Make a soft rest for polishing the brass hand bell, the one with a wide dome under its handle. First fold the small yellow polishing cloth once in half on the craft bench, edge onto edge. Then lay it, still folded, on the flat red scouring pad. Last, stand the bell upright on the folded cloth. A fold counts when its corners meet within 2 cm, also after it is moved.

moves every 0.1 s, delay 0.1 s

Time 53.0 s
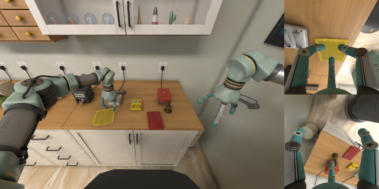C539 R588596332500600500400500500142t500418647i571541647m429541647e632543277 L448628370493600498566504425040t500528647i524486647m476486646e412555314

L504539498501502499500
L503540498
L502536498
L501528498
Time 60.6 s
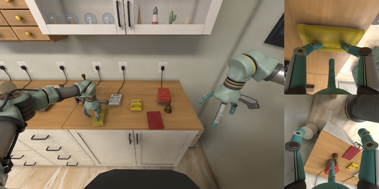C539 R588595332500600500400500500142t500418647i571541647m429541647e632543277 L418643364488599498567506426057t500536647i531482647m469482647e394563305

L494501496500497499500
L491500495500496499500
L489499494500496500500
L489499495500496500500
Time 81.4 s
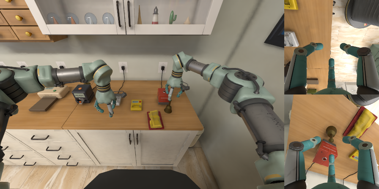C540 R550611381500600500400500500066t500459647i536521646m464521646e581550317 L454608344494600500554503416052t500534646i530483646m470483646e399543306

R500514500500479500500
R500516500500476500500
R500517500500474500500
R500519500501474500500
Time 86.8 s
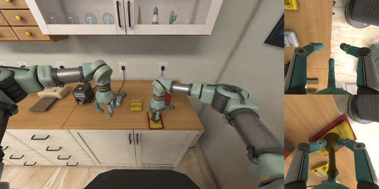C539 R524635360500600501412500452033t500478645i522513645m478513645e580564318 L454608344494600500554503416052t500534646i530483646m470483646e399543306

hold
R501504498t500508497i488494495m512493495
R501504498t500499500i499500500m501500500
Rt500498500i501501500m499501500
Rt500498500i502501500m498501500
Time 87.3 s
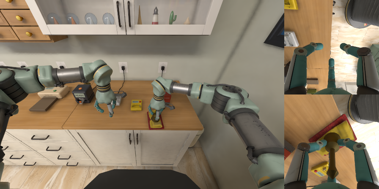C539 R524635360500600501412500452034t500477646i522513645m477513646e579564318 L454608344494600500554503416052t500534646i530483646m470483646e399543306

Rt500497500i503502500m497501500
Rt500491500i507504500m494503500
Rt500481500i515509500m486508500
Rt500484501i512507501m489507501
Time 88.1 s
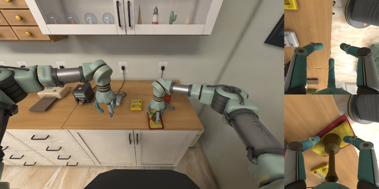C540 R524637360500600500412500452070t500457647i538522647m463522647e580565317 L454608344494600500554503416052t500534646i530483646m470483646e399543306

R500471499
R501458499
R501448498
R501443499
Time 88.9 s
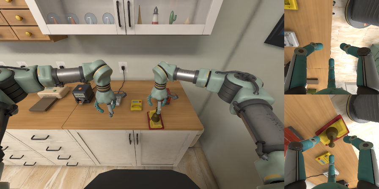C540 R524613359500600501413500452070t500457647i537522647m463521646e581550317 L454608344494600500554503416052t500534646i530483646m470483646e399543306

R507456470
R507466473
R505477480
hold
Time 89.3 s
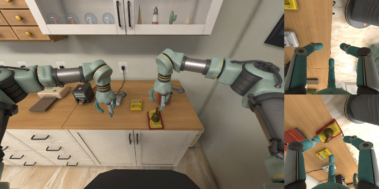C540 R526599352500600501412500452070t500457647i537522647m463521646e586540314 L454608344494600500554503416052t500534646i530483646m470483646e399543306

hold
hold
hold
hold
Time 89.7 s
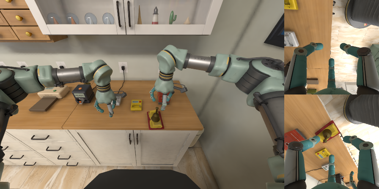C540 R526596349500600500412500452070t500457647i537522647m463521646e588539313 L454608344494600500554503416052t500534646i530483646m470483646e399543306

hold
hold
hold
hold
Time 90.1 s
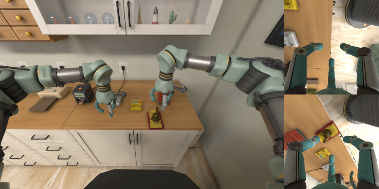C540 R527596349500600500412500452070t500457647i537522647m463521646e588539313 L454608344494600500554503416052t500534646i530483646m470483646e399543306

hold
hold
hold
hold
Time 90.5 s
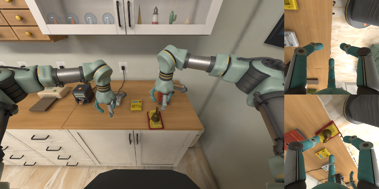C540 R527596349500600500412500452070t500457647i537522647m463521646e588539313 L454608344494600500554503416052t500534646i530483646m470483646e399543306

done
